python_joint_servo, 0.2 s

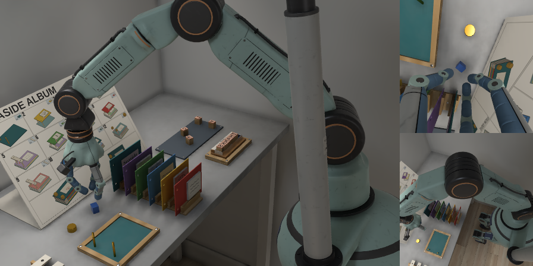R joints -28 36 87 -6 50 43, 476 262 61, 0 0 -100, 98 -20 0, 23, tips 0 -36 147, 10 6 147, -10 6 146. Torso joints 242. Base. Camera -342 894 779, 52 -70 -49, -81 -58 -2
arm.servo_j([-0.488, 0.620, 1.516, -0.103, 0.869, 0.747])
arm.gripper.move(0.023)
arm.move_thumb(0.000, -0.036, 0.147)
arm.move_index(0.010, 0.006, 0.147)
arm.move_middle(-0.010, 0.006, 0.146)
torso.move(0.242)
base.move(0.000, 0.000, 0.000)

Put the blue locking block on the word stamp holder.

arm.servo_j([-0.492, 0.632, 1.528, -0.105, 0.846, 0.963])
